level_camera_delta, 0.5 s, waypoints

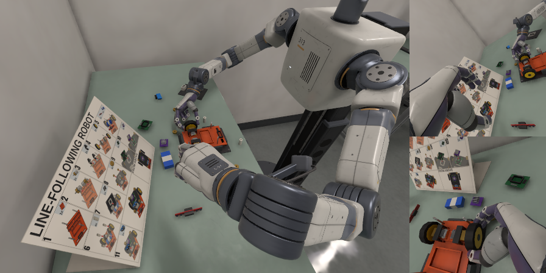R -40 603 625, 33 57 -75, -94 26 -22, 51, tips 10 13 124, 24 78 125, 5 80 125, -10 43 56, -22 42 51. L 2 368 231, -20 94 27, 56 34 -75, 65, tips 15 -7 124, 24 -87 125, 6 -87 125, -10 -40 66, -21 -39 59. Base. Camera 657, 3 73 68, 100 -4 0

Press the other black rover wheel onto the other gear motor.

R503502502499499500485t509546485i498479495m500477495r500499500l500500500 L501501496501500500501t500501500i500500501m500499500r500500500l499500499 B500500501
